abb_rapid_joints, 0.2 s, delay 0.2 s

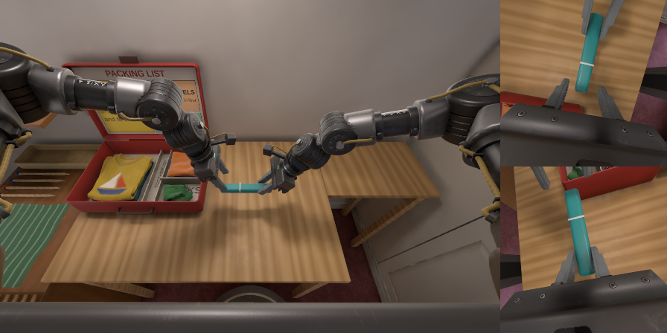R joints 90 27 -116 109 -31 -1 -103, 473 -38 140, 0 57 -82, 100 0 0, 29. L joints 98 26 -110 112 -52 2 -94, 473 83 183, 0 -34 -94, -100 0 0, 53. Torso joints 751. Base. Head 0 52. Camera 125 0 690, 62 0 -79, 0 -100 0
T_ROB_R: MoveAbsJ [90.3,27.1,-116.0,108.9,-30.8,-1.0,-102.5], vmax, fine, tool0;
T_ROB_R: g_MoveTo 29.0;
T_ROB_L: MoveAbsJ [97.7,25.7,-109.7,112.2,-52.5,2.0,-94.2], vmax, fine, tool0;
T_ROB_L: g_MoveTo 53.4;
Set_torso [750.6];
Set_base [0.0,0.0,0.0];
Set_head [0.1,51.9];

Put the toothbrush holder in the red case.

T_ROB_R: MoveAbsJ [90.3,27.1,-116.0,109.0,-30.8,-1.1,-102.5], vmax, fine, tool0;
T_ROB_R: g_MoveTo 19.7;
T_ROB_L: MoveAbsJ [93.1,23.5,-110.8,109.4,-50.3,-1.8,-96.3], vmax, fine, tool0;
T_ROB_L: g_MoveTo 50.4;
